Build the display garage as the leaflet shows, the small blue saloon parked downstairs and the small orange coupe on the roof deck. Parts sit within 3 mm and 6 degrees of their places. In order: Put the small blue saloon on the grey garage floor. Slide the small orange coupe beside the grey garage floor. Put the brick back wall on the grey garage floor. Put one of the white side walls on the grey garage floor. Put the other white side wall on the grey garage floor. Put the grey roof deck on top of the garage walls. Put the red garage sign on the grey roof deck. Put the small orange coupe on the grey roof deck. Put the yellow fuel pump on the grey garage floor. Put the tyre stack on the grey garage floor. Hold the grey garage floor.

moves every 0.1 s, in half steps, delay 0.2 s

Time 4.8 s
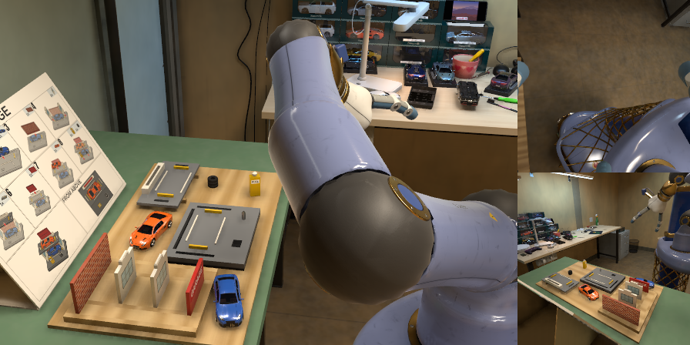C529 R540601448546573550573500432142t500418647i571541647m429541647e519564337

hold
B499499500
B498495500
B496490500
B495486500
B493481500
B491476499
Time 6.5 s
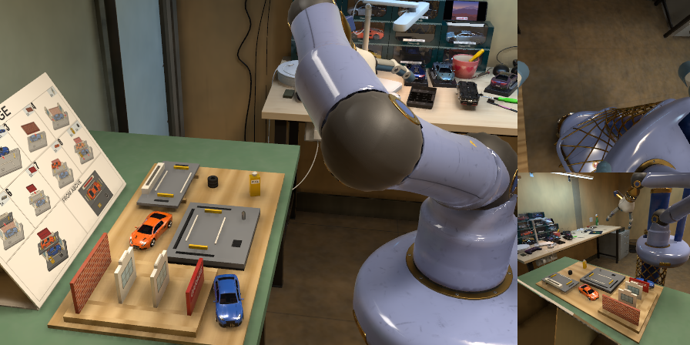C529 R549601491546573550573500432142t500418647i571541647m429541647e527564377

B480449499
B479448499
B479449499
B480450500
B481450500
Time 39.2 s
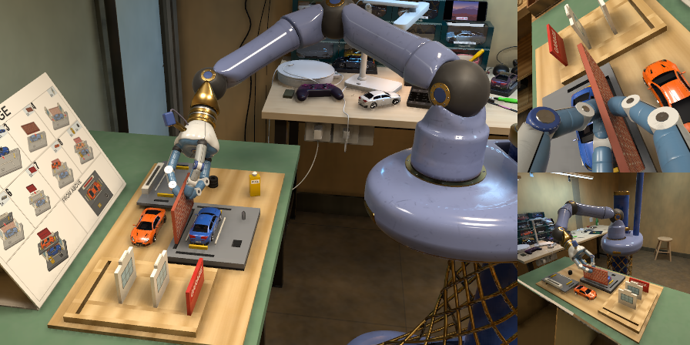C529 R466649493488558419456570556002t500492645i511506647m494502645e543585576

R502504499500504503500
R502510499501506504500
R503514500500506503500
R502516499500504503500
R502518499i484488489m511500495
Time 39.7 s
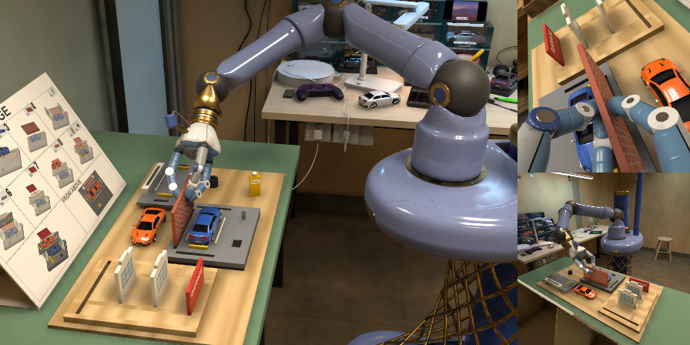C529 R466650492484558420456569558002t500492645i511506647m494502645e544585577

R500516500
R500510500
hold
hold
Rt500506496i487491492m508499496
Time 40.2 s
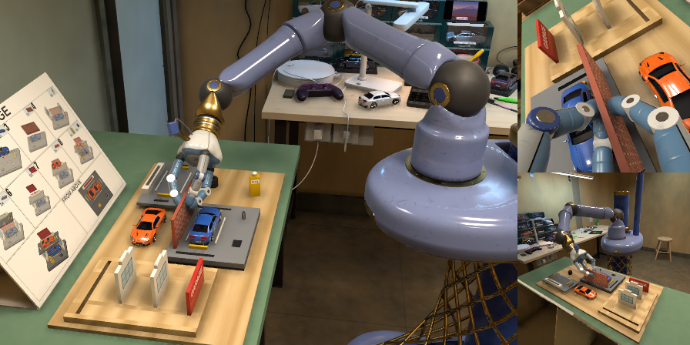C529 R466654492483557420456568558002t500492645i511506647m494502645e544587578

Rt500502499i496497498m503500499
Rt500499500i501500500m499500500
R500500500t500499500i501501500m499501500
Rt500498500i501501500m498501500
Rt500498500i501501500m498502500
Rt500494500i504502499m493505500
Rt500491501i507504499m490507501
Ri505503499
Rt500495501i502501500
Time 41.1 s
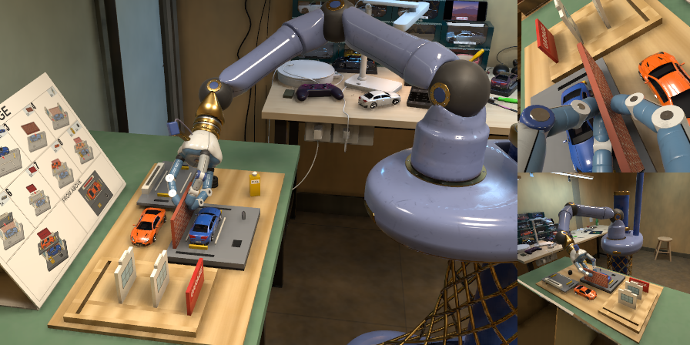C529 R466654492483557420456568558013t500486646i515509647m489505646e544587578

Rm498502500
hold
hold
hold
hold
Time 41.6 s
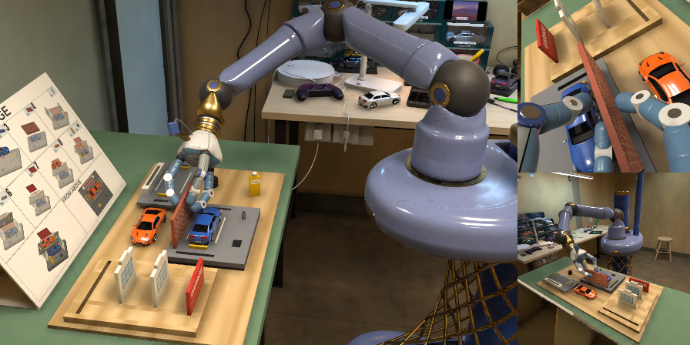C529 R466654492483557420456568558025t500480647i518510647m482510646e544587578

R500476500t500499500i501501500m499501500
R499450498e511474501
R498424491e509462495
R491412479t500499500
R479428448499498498500
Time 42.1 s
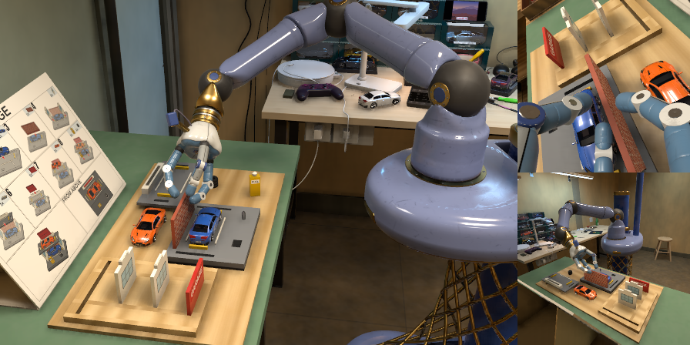C529 R466647492483557420456568558027t500479647i519511647m481511646e545584578

R467458419
R458488404499498496500
R458506401
R458516398499498498500
R457520399499498498500e439526428
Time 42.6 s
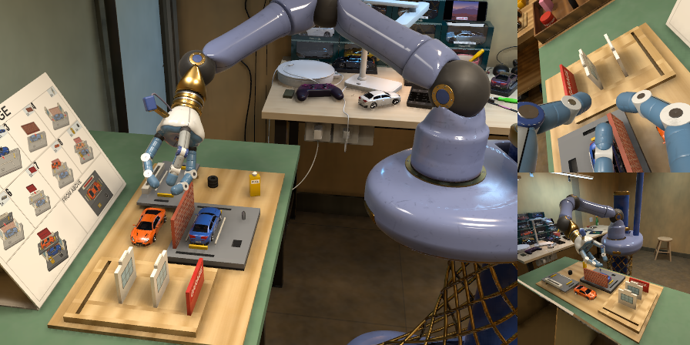C529 R459635474486558420457569558028t500478647i519511647m481511646e537576567

R458520401e441530424
R459520405502500499500e448528421
R468516423502500499500e460520430
R477512444500500500500
R488506471
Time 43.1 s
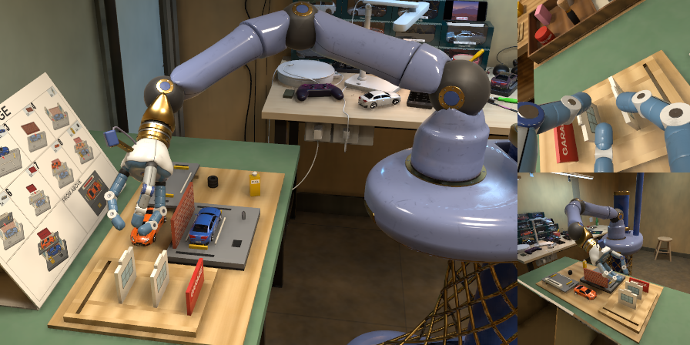C529 R449640449489558419457570557028t500478647i519511647m481511646e521582547

hold
hold
hold
hold
hold
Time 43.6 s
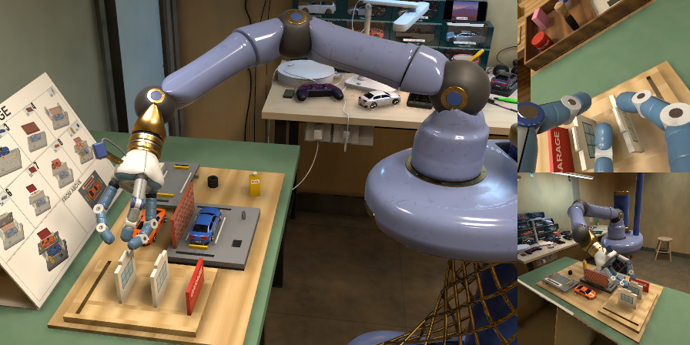C529 R446641443489558419457570557028t500478647i519511647m481511646e518584540

R500520500
R500540500
R498550501499500498500
R498546501
R500542500
R502536499
